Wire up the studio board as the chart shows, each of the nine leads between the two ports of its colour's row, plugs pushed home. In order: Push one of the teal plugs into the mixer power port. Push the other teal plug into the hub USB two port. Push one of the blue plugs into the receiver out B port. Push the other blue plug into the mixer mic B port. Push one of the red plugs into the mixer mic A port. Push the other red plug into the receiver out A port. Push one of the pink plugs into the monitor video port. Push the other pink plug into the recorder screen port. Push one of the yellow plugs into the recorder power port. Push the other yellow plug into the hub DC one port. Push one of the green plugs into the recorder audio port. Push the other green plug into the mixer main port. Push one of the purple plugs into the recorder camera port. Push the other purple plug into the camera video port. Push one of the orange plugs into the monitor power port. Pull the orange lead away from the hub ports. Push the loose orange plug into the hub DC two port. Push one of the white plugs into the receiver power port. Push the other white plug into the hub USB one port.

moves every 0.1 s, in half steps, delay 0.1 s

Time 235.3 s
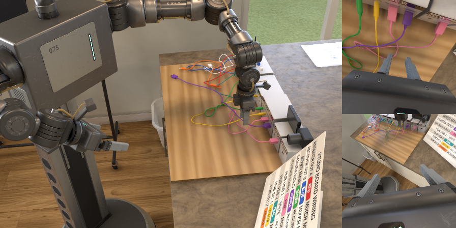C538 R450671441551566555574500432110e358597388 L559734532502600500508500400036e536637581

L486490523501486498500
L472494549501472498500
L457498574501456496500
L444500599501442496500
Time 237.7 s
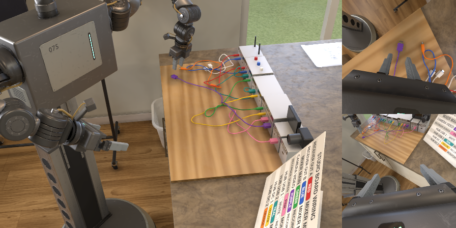C538 R449671442551566555574500432110e358597387 L494737643482597516568500573036e477627663

hold
hold
L491506507500498500500
L483514517
L479526522500496500500
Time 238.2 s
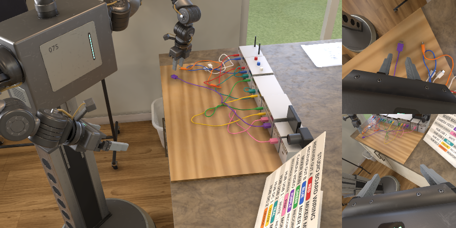C538 R449671441551566555574500432110e358597387 L493738644482597516567500574036e476627663

L482538521
L488548515
L494552506e524526492
L499550502e524528492
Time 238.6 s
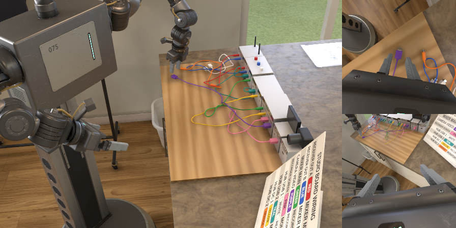C538 R449670442551566555574500432110e358597387 L490746648481597516566500575036e479630662

L500540500e525520490
L500524500e517512493
L498512499500500500494e510508495
hold
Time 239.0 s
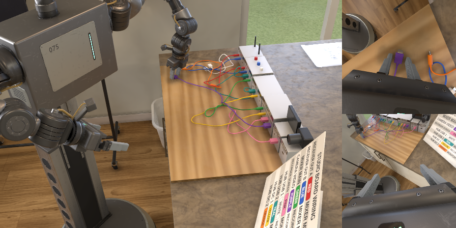C538 R449670441551566555574500432110e358597387 L490754648481597516566500575036e482633660

hold
L500500500500500500494
L500500500
L500500500500500500494
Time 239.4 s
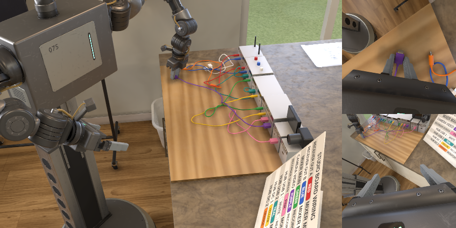C538 R449671441551566555574500432110e358597387 L490754648481597516566500575025e483633660

hold
L500500500500500500494
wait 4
L500498500
L500488500
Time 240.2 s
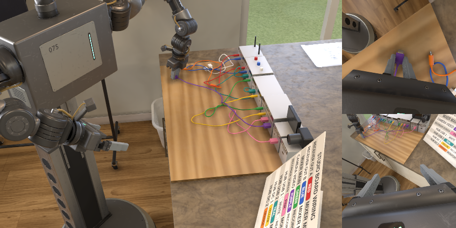C538 R449671441551566555574500432110e358597387 L490754648481597516566500575020e483633660

L500472500
L506444489500504500500
L513422475500510500500
L528418446500522500500
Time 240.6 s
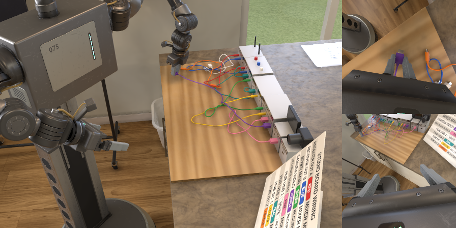C538 R449670442551566555574500432110e358597387 L491744646482597516569500573020e477629662

L543430420502534501500
L561452392502546501500
L567476384502550501500
L550492412499538502500
